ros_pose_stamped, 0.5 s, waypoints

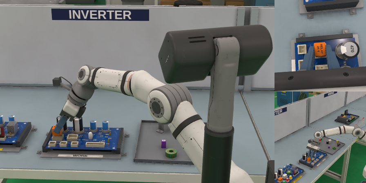R 605 556 870, 4 54 -84, 100 -8 0, 23. Camera -789 309 1578, 92 -2 -38, -2 -100 0
pose: {position: {x: 0.6047, y: 0.5564, z: 0.8697}, orientation: {x: -0.704, y: -0.652, z: -0.206, w: 0.191}}
gripper: {position: 0.0227}

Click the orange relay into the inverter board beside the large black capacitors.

pose: {position: {x: 0.6038, y: 0.5550, z: 0.8643}, orientation: {x: -0.701, y: -0.654, z: -0.209, w: 0.196}}
gripper: {position: 0.0003}
